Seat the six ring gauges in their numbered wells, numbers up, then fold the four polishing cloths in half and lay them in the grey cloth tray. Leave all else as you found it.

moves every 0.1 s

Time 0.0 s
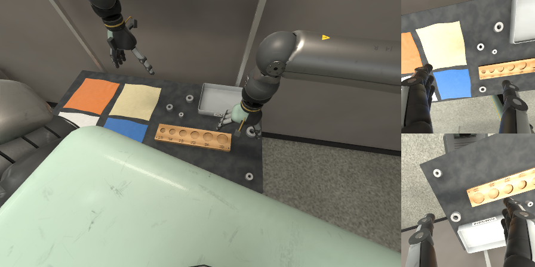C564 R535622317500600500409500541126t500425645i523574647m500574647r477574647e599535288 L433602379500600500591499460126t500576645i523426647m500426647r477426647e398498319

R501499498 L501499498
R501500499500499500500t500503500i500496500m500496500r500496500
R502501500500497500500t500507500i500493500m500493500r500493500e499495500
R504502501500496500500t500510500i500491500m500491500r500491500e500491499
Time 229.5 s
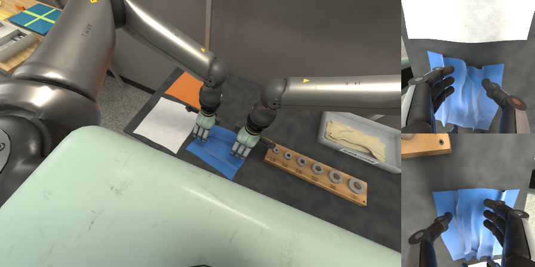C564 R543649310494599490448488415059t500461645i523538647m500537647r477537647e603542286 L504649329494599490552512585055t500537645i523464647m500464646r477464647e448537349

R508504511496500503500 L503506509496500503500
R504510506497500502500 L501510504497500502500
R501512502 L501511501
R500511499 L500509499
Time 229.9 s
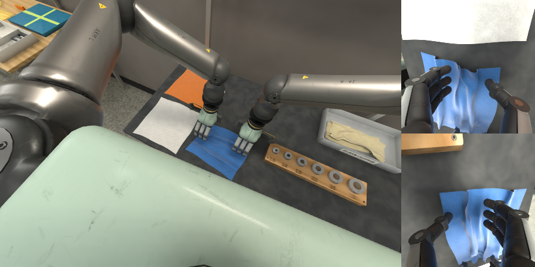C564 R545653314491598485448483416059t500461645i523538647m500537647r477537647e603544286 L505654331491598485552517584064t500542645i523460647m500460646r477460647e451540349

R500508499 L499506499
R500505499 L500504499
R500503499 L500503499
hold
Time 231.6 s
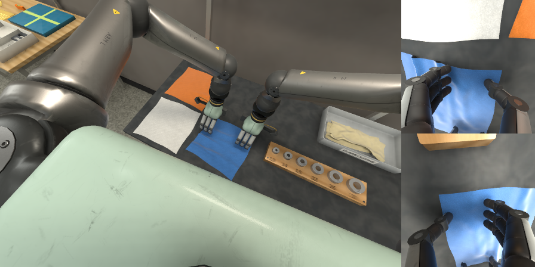C564 R551656324491599486448483416058t500462644i523538647m500537647r477537647e601546288 L511656342491599486552517584063t500540645i523460647m500460646r477460647e458542349

R505500508 L506500510t500507500
R504501506 L504501508
R503501505t500496501 L503501506
R502500503 L502500504
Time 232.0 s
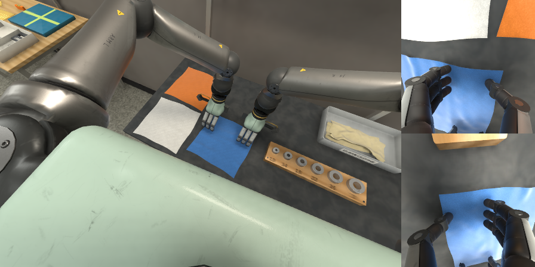C564 R553656327491599486448483416058t500462644i523538647m500537647r477537647e600546289 L513656346491599486552517584064t500542645i523460647m500460646r477460647e460542349

Lt500506501
L501501501
hold
hold
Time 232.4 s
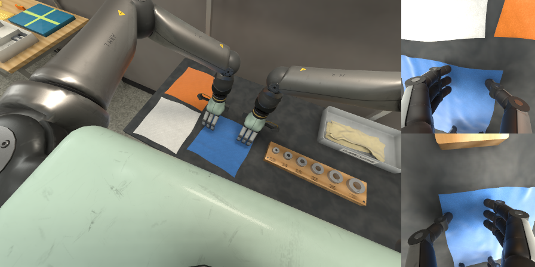C564 R553656327491599486448483416058t500461645i523538647m500537647r477537647e600546289 L514656347491599486552517584064t500542645i523460647m500460646r477460647e460542349

R500495500t500499500i500498499m500498500r500498500 L500495500t500502500i500502500m500502500r500502500
R500489499t500504500i500494499m500495500r500495500 L500489499t500496500i500505500m500505500r500505500
R496485493501501499500t500509500i500491500m500491500r500492500 L498486494501500499500t500490500i500509500m500509500r500509500
R493485486503501498500t500512500i500490500m500490500r500490500e505487497 L495486488503501498500t500488500i500511500m500511500r500511500
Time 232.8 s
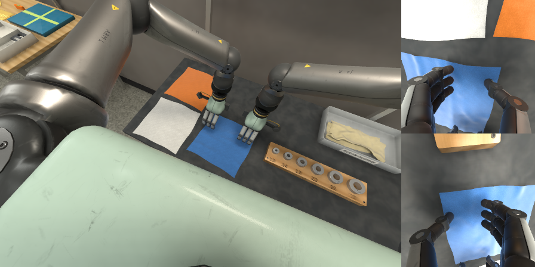C564 R551651325492599487448485416048t500465645i523531647m500531647r477532647e601543287 L513652345492599487552515584055t500538645i523466647m500466646r477466647e458540348

R490491481505501497500t500507500i500495500m500495500r500495500e504490497 L492490483505501497500t500488500i500511500m500511500r500511500
R489497479505501497500t500505500i500496500m500496500r500495500e504498497 L491496480505501497500t500495500i500505500m500505500r500505500
R489500479505501497500t500503499r500498500 L490500480505501497500t500494500i500504500m500504500r500504500
R489500480505501497500t500509498i500495499m500495499r500495499 L492500481505501496500t500496499m500501500
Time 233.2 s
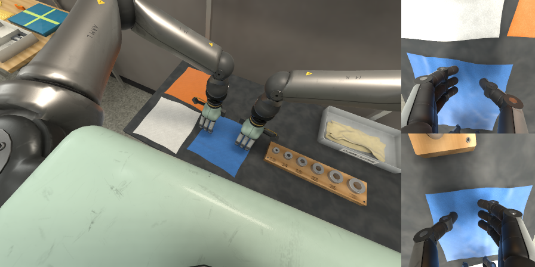C564 R547650317496600495446494416037t500471645i523526646m500526647r477526647e603541286 L509650337497600495554506584038t500530645i523474647m500474646r477474647e452537349

R489502480504501497500t500501500i500499500m500499500r500499500 L492502482504501497500t500490497i500505499m500504499r500505499e494500500
R490504481503500498500t500506499i500497500m500497500r500497500 L492505483503501498500t500499500i500501500m500500501r500501500e498501500
R493508485502500499500t500498501i500501501m500501501r500501501 L495508488t500500501m500500501
R496512491m500501500r500501500 L497512493501500500500t500502501
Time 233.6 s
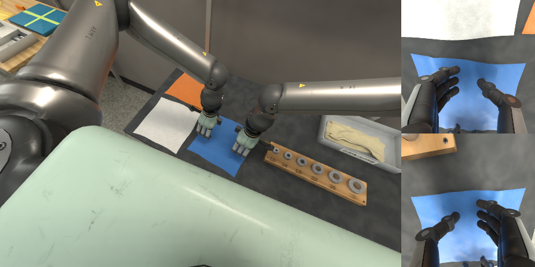C564 R544653311499600499445499416032t500475644i523524647m500524647r477524647e603543287 L507653332499600499555501584035t500527645i523476647m500474647r477476647e449538350

R498513496t500498501 L499513497i500499500r500499500
R500511499i500501500 L500510499
R500507500 L500507500
R500505499 L499505499
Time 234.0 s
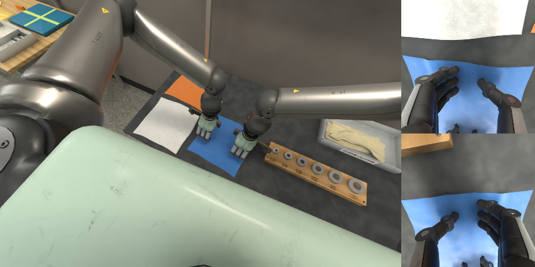C564 R543657310499600499445499416034t500473645i523525647m500525647r477525646e601546287 L507657331499600499555501584035t500527645i523475646m500474647r477475646e450542349

L499502498
hold
hold
Rt500502500i500498500m500498500r500499500 Lt500498500i500501500m500502500r500501500
Rt500506500i500494500m500495500r500495500 Lt500494500i500505500m500506500r500505500
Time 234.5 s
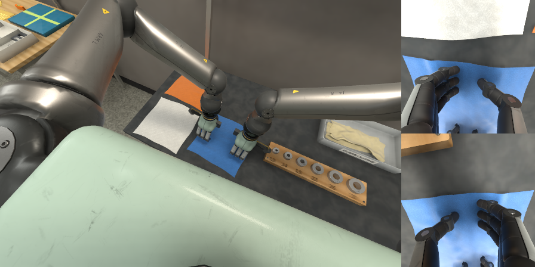C564 R543657311499600500445499416033t500474645i523525647m500524646r477525646e602546288 L507657332499600499555501584033t500527645i523476646m500476647r477476646e451542350

Rt500509500i500491500m500492500r500492500 Lt500491500i500508500m500509500r500508500
Rt500512500i500488500m500490500r500489500 Lt500489500i500511500m500511500r500511500
Rt500506498i500495498m500497499r500498499 Lt500494498i500502499m500505499r500502499
R501502500t500516494i500488497m500492498r500492498 Lt500484494i500508498m500512497r500507498
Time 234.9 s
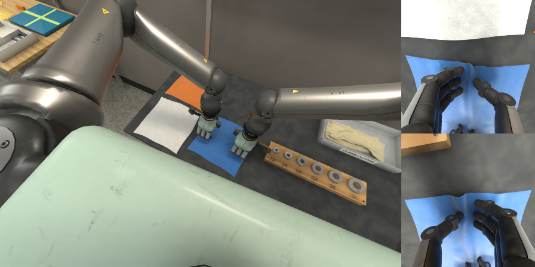C564 R543657311499600499445499416015t500483644i523519647m500516646r477517646e602547288 L507657332499600499555502583020t500517644i523484646m500480647r477484646e451542350

Rt500523488i500483494m500487495r500488495 Lt500476488i500512495m500517494r500512495
Rt500523489i500483495m500487496r500487496 L501501501t500477489i500513496m500518495r500513496
Rm500491497r500491497 Lt500485493i500510497
Rt500507497i500495499r500496499 Lt500491496i500504499r500504499
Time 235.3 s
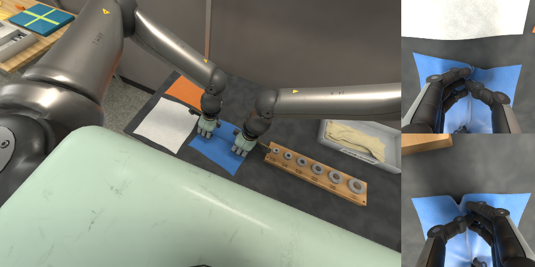C564 R543658311499600499445499416000t500503635i523503642m500511645r477504642e601547288 L507658332499600499555501584000t500501638i523496642m500487646r477495642e451542350

Rt500500502i500500501m500492498r500499501 Lt500495499i500501501m500510497r500501501
Rt500495504i500503502m500494499r500502502 Lt500499501i500498502m500509498r500499502
Rt500493506i500504503m500495500r500504503 Lt500502502i500497502m500507498r500498502
Rt500492506i500504502m500496499r500504502 Lt500504503i500497502m500506499r500498502
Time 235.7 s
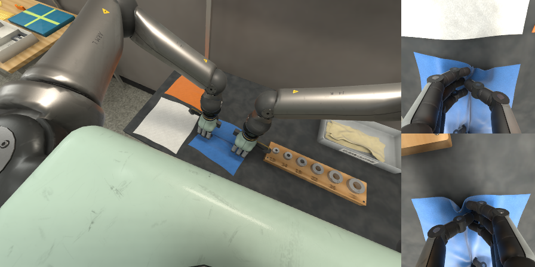C564 R543657311499600499445499416000t500501637i523506644m500511647r477506644e602547288 L507657332499600499555501584000t500502640i523494644m500487647r477494644e451542350

Rt500491506i500503502m500497499r500503502 Lt500505503i500497502m500505499r500498501
Rm500497499r500502501 Lt500506503i500497501m500504499r500498501
Rt500491506 Lt500504503i500498501
Ri500501501m500497499r500501501 Lt500503502m500501500r500498501
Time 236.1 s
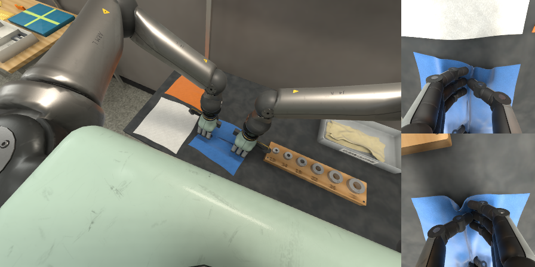C564 R543657311499600499445499416000t500500639i523508646m500511647r477508645e602546288 L507657332499600499555501584000t500508643i523492645m500491646r477492645e451542350

Rt500490506m500498499 Lt500503502i500499501
Lm500500501
Rt500495502
R501499499i500501500r500501500 L499500499t500502501i500498501m500499500r500499500
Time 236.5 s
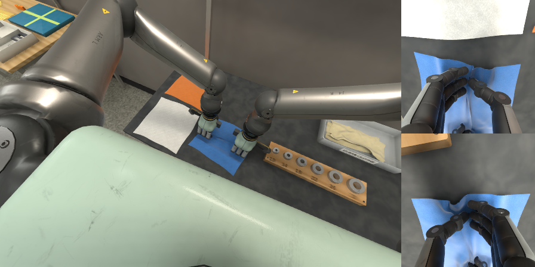C564 R543657311499600499445499416000t500492643i523508646m500510646r477509646e602547288 L507657332499600499555501584000t500509644i523491646m500491646r477491646e451542350

R501497499t500495501i500504500m500502500r500503500 L499497499t500504501i500496500m500497500r500497500
R501492500499500500500t500492501i500506500m500505500r500506500 L500492500499500500500t500507501i500494500m500494500r500495500
R501487501498500501500t500492501i500507500m500506500r500506500 L501487501497500501500t500507501i500494501m500494501r500494501
R502485504496500503500i500505501 L502485503495500503500i500496501
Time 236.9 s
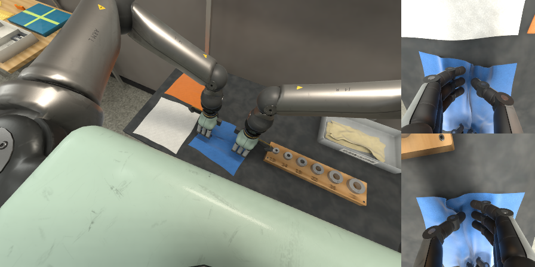C564 R544654311498600497445496416011t500485645i523514646m500514646r477514646e602545287 L507654332498600496555504583012t500515645i523486647m500486647r477486647e450540349

R504486508493500505500 L505486508493500505500t500503500
R506488510492500505500t500498500 L506489509493500505500i500499500m500499500r500499500
R505492508493500504500 L505492508494500504500
R503495505496500503500 L504494505496500503500
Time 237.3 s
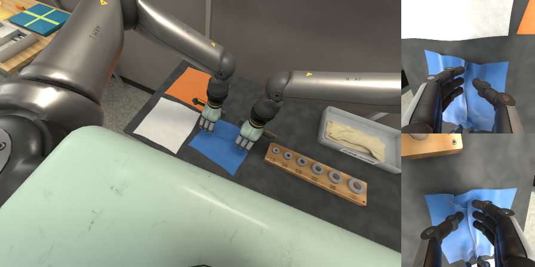C564 R545649314491599486446483418015t500483645i523516647m500516646r477515646e603542286 L509649336491599486554516582015t500517645i523484647m500485647r477484647e453537349

hold
R500499499500500500500
R499499498 L499499499500500500500
hold
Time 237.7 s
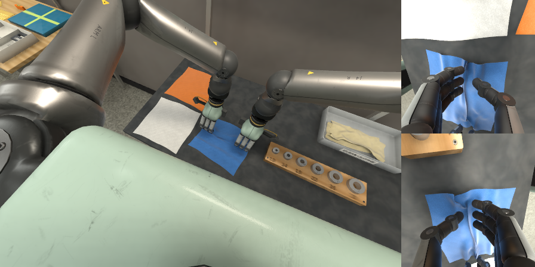C564 R546649315490598486446483418016t500483645i523516647m500516646r477515646e604542286 L509649336490598486554517582015t500517645i523484647m500484647r477484647e454537349

hold
L500500499
hold
L500500498
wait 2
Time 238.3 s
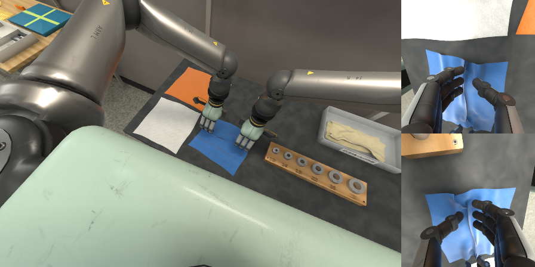C564 R546649315490598486446483418016t500483645i523516647m500516646r477515646e604542286 L509649336490598486554517582015t500517645i523484647m500484647r477484647e454537349

hold
Lt500516500
Lt500522503
Lt500522502
Lt500522500
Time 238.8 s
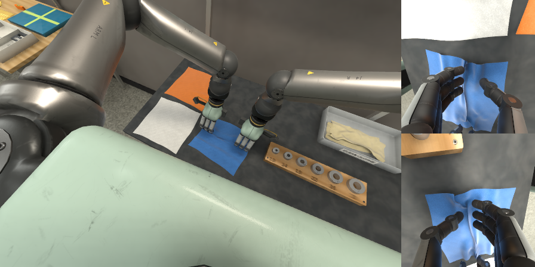C564 R546649315490598486446483418016t500483645i523516647m500516646r477515646e604542286 L509649336490598486554517582032t500534647i523484647m500484647r477484647e454537349

Lt500518498
hold
hold
hold
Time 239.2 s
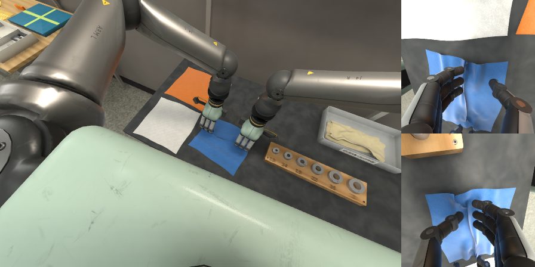C564 R546649315490598486446483418016t500483645i523516647m500516646r477515646e604542286 L509649336490598486554517582049t500551645i523484647m500484647r477484647e454537349

hold
Rt500483501
Rt500478503
Rt500478502
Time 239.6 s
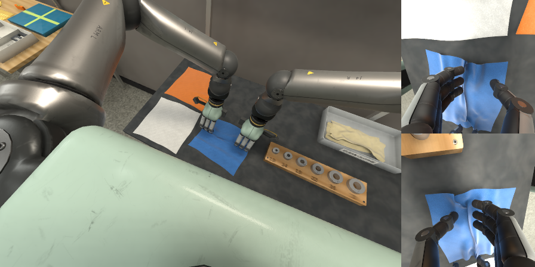C564 R546649315490598486446483418030t500468647i523516647m500516646r477515646e604542286 L509649336490598486554517582050t500552645i523484647m500484647r477484647e454537349

Rt500479500
Rt500482498
hold
hold
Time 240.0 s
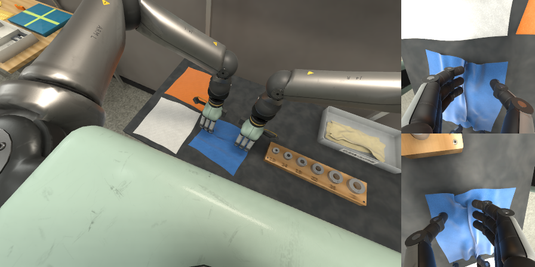C564 R546649315490598486446483418048t500450646i523516647m500516646r477515646e604542286 L509649336490598486554517582050t500552645i523484647m500484647r477484647e454537349

hold
hold
R501501502 L500501502
R502503505 L500504504
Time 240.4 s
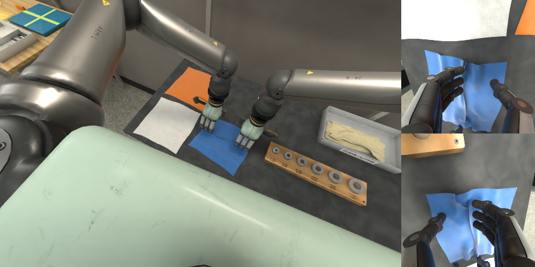C564 R546650316490599486446483418050t500448645i523516647m500516646r477516646e604543286 L509650337490598486554517582050t500552645i523484647m500484647r477484647e454538349

R503506507 L500507505
R504508508 L499508506
R503509506 L499509504
R501509503 L499509501
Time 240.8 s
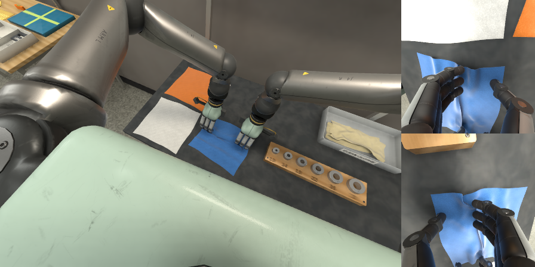C564 R547653319490598485446482418050t500448645i523516647m500516646r477516646e602545287 L509654339490598485554518582050t500552645i523484647m500484647r477484647e455540349

R500507501 L500506500
R500505499 L500504499
hold
hold
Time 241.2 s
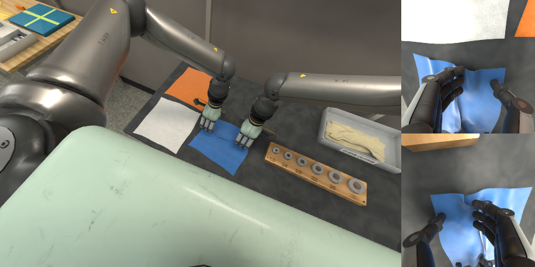C564 R548655319491599486446483418051t500447645i523516647m500516646r477516646e602546287 L509655339490599486554517582050t500552645i523484647m500484647r477484647e456541349

R501501500 L501500501
R502501502 L502500503
R503501505 L503500505t500502500
R505500507 L505500507t500504500
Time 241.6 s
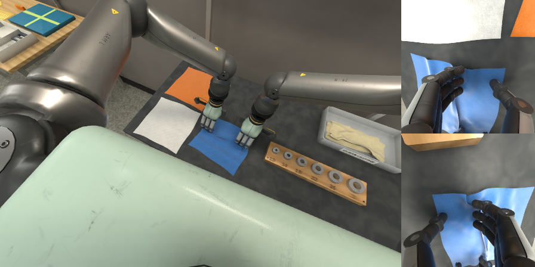C564 R548655321491599486446483417048t500451645i523516647m500516646r477516646e602546288 L510656341490598486554517582049t500551645i523484647m500484647r477484647e457542349

R506500509e496496504 L506500509t500507500
R506501509e495496504 L506500510t500509500
R506500510e496500503 L506500510t500510500e511498498
R507500510 L507500510t500510499e510499499
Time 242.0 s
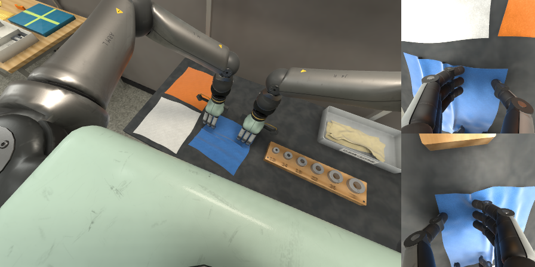C564 R551655325490599486446483418048t500450645i523516647m500516646r477516646e601545289 L513655346491599486554517582054t500556645i523484647m500484647r477484647e460541349

R507501510 L507500510e509502499
R506500509 L506500509t500499499e509501499
R505500508 L505501509t500496500e509501499
R505501507 L504500508t500494500e508503498
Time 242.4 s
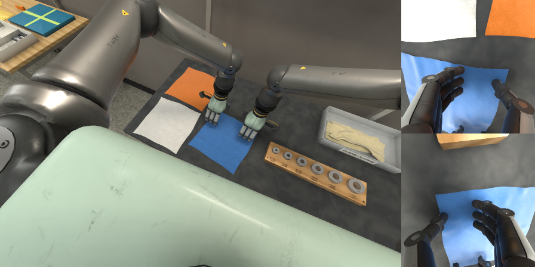C564 R553655329490599486446483418046t500452645i523516647m500516646r477516646e599545289 L516656350491599486554517582052t500554645i523484647m500484647r477484647e462541348

R504501505 L503500505t500496500
R503500503 L502500503
R502500502 L501500502t500501500
Lt500503500
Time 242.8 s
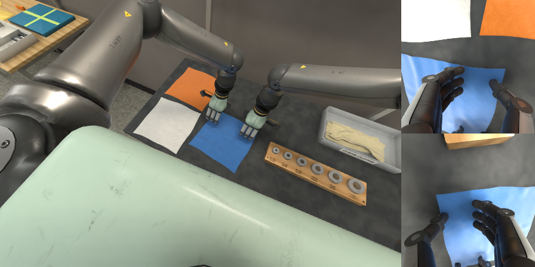C564 R554655330491599486446483418046t500452645i523516647m500516646r477516646e599545289 L517656351490599486554517582048t500550645i523484647m500484647r477484647e464542348

Lt500507500
Lt500510500
Lt500511500
Lt500512499
Lt500512498
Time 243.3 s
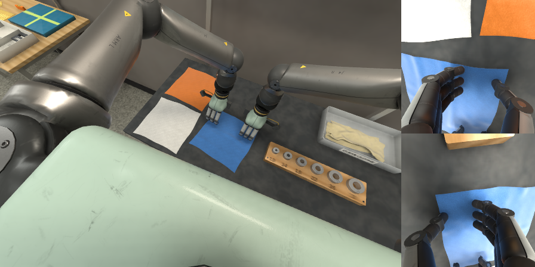C564 R554655331491599486446483418046t500452645i523516647m500516646r477516646e599545290 L517656351491599486554517582054t500556645i523484647m500484647r477484647e464542348

Lt500509498
Lt500502499
Lt500495500
L500499499t500494500
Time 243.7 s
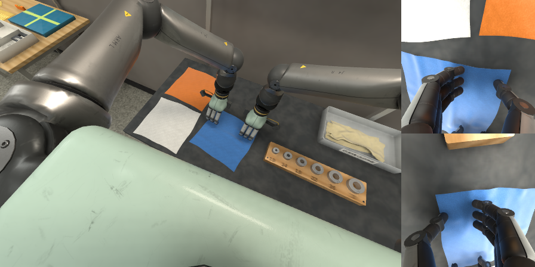C564 R554655330491599486446483418046t500452645i523516647m500516646r477516646e599545289 L517656351491599486554517582056t500558644i523484647m500484647r477484647e464542348

R500495499 L500495499t500494501
R500490498 L499491498
R496487492501500499500 L497487493501500499500
R492487485502501498500 L493487486503501498500t500499500
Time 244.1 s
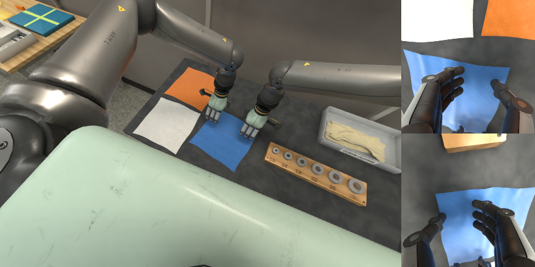C564 R553652328492599487446484418050t500448645i523516647m500516646r477516646e599543288 L515652349491599487554516582051t500553645i523484647m500484647r477484647e461540347

R488492480504501498500 L490491482504501498500
R486497478505501497500 L490497480504501497500
R487500477505502497500 L490500479505501496500
R487500478505502497500 L489501479505501497500
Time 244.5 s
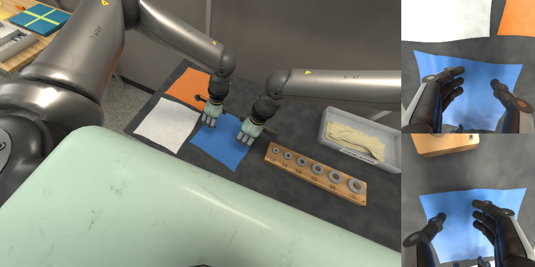C564 R548651319496600494443493418050t500448645i523516647m500516646r477516646e603542286 L511651341496600494556507582051t500553645i523484647m500484647r477484647e454538349

R487500479504501497500 L489501479504501497500
R487502479503500498500 L490502481503501498500
R490506483 L493507486502501499500
R494510488 L495512490
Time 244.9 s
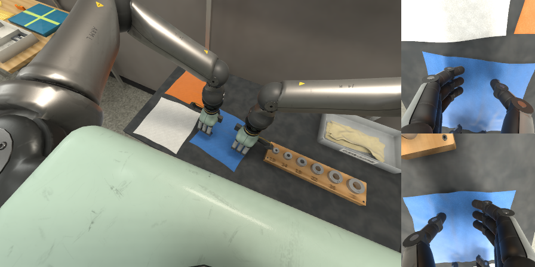C564 R543653312498600498443498418050t500448645i523516647m500516646r477516646e603543287 L508653335499600498558502582051t500553645i523484647m500484647r477484647e450539350

R497512494 L498512495e505505500
R499512498 L500510498e505505500
R500509499e496504503 L500507499
R500506498 L499505499
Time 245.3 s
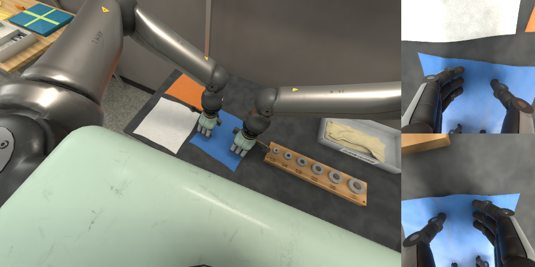C564 R542657311498600498443497418050t500448645i523516647m500516646r477516646e601547288 L507657334498600498558502582051t500553645i523484647m500484647r477484647e451541349

hold
R500501499 L500501499
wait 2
R500501499 L500502499
R500502499500500500500
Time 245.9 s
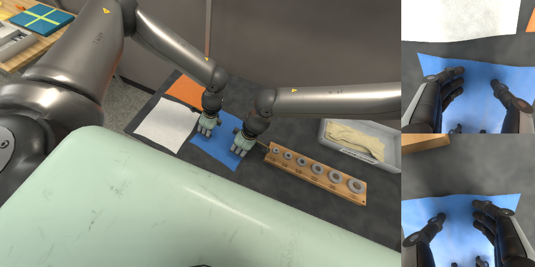C564 R542658311498600498443498418051t500447645i523516647m500516646r477516646e601547288 L507658334499600498558502582051t500553645i523484647m500485647r477484646e451542350

hold
hold
Lt500478500i500506500m500506500r500506500
Lt500479501
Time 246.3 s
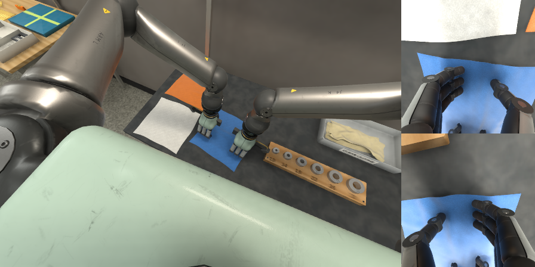C564 R542658311499600499443498418051t500447645i523516647m500516646r477516646e601547288 L508658334499600498558502582048t500551645i523485647m500485647r477485647e451542350

Lt500480501
Lt500482501
Lt500482500
Lt500481499
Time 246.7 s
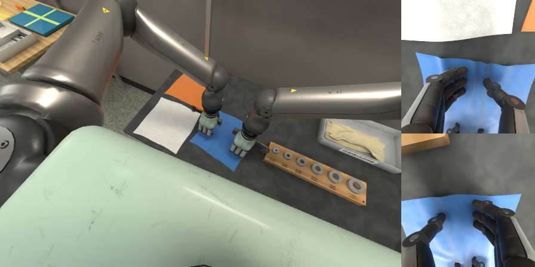C564 R542658311499600499443498418051t500447645i523516647m500516646r477516646e601547288 L508657335500600500557500582029t500537647i523490647m500490647r477490646e451541350

Lt500480499
Lt500481498
L496504496t500481498
hold
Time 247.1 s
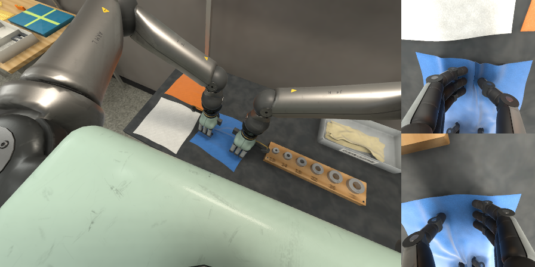C564 R542658311499600499443498418051t500447645i523516647m500516646r477516646e601547288 L508657335500600500557500582018t500526647i523490647m500491647r477490646e451541350

hold
hold
Lt500491498
hold
Rt500515500i500494500m500494500r500494500
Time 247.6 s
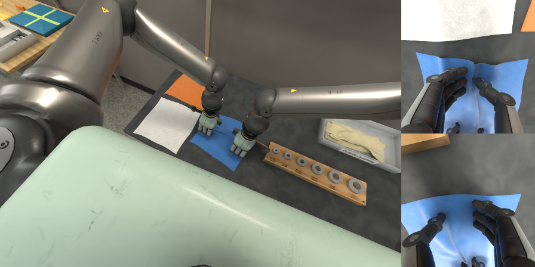C564 R542658311499600499443498418050t500448645i523516647m500516646r477515646e601547288 L508657335500600500558500582013t500521647i523490647m500491647r477490646e451541350

Rt500522501
Rt500520501
Rt500518501
Rt500518500
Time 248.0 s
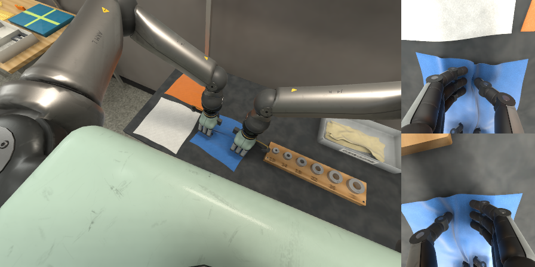C564 R543657312499600500442499418031t500461646i523511647m500510646r477510646e600546288 L508657335500600500558500582012t500520647i523490647m500491647r477490646e450541350

Rt500518500
Rt500519499i500499500
R497503495498500501500t500519499
Rt500519498
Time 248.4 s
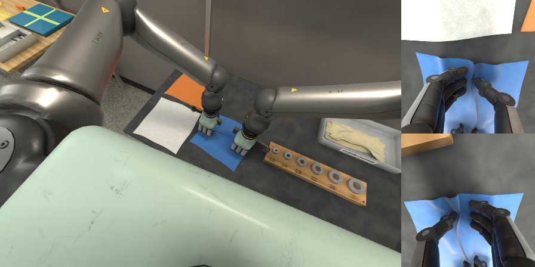C564 R543657312500600500442500418020t500472647i523510647m500510646r477510646e600546288 L508657335500600500557500582012t500520647i523490647m500491647r477490646e450541349

Rt500517498
hold
hold
hold
hold
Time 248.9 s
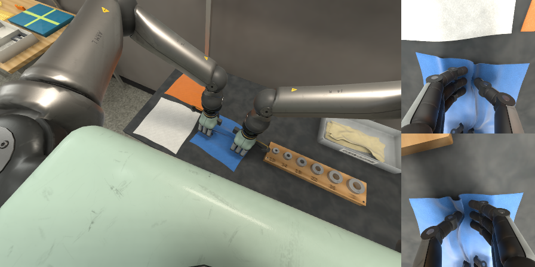C564 R543657312499600500442499418012t500480647i523510647m500510646r477510646e600546288 L508657335500600500558500582012t500520647i523490647m500491647r477490646e450541349

hold
Lt500489498i500502500m500501500r500502500
hold
Lt500490498m500501500
Lm500501500
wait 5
Rt500510498i500498500m500498500r500498500
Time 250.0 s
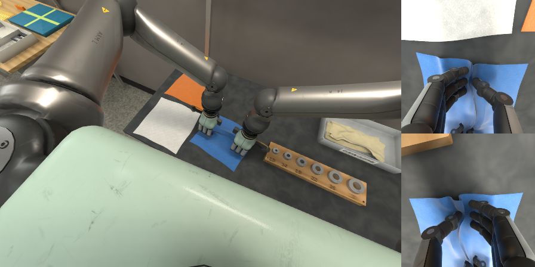C564 R543657312499600500442499418012t500480647i523510647m500510646r477510646e600546288 L508657335500600499557501582007t500516646i523492646m500492647r477492646e450541349

hold
hold
hold
hold
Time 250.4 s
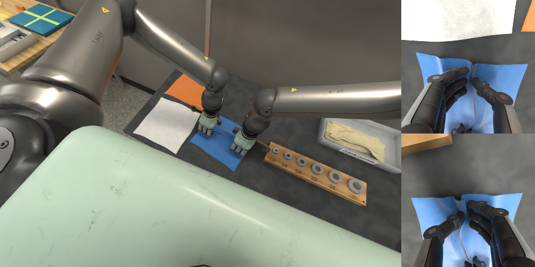C564 R543657312499600499442499418006t500484646i523508647m500508646r477508646e600546288 L508657335500600499558501582007t500516646i523492646m500492647r477492646e450541349

hold
hold
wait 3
R498502496 L496503495
R498501496 L496502495
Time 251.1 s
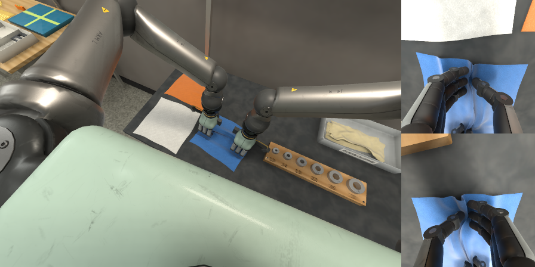C564 R542657312499600499442499418005t500485646i523508647m500508646r477508646e600546288 L508657334500600499558501582006t500516646i523492646m500492647r477492646e450541349

R499500496 L497501496
R499499497 L498500497
L499499498
hold
